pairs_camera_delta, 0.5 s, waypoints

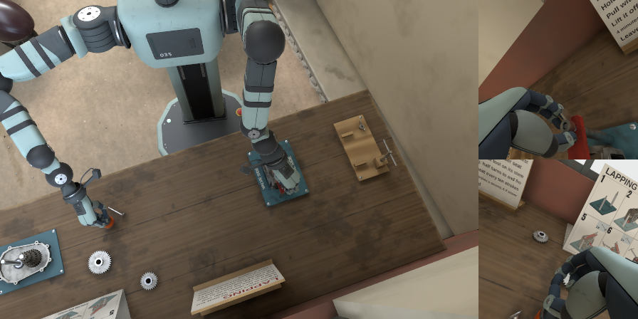R -402 173 1237, 39 24 89, 10 95 -30, 0, tips 14 33 90, 17 42 91, 6 37 57, -8 35 51. L 135 76 1219, 3 29 96, -73 -64 22, 15, tips 13 -27 104, 20 -56 106, 5 -53 105, -8 -34 55. Base. Camera 1335, -2 -31 -95

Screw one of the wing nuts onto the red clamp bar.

R: position x=+0 y=+1 z=+0 rotation rx=-0.1 ry=-0.1 rz=+0.0 thumb thumb_x=+1 thumb_y=+3 thumb_z=-1 index index_x=+0 index_y=-2 index_z=-1 middle middle_x=+0 middle_y=+0 middle_z=+0 ring ring_x=+0 ring_y=+0 ring_z=+0 | L: position x=+0 y=+1 z=+0 rotation rx=+1.4 ry=+17.4 rz=+58.2 grip=-15 thumb thumb_x=+1 thumb_y=-16 thumb_z=-5 index index_x=-2 index_y=+12 index_z=-3 middle middle_x=-1 middle_y=+9 middle_z=-3 ring ring_x=+0 ring_y=+0 ring_z=-3 | base forward=+0 left=+0 turn_left=+0.0
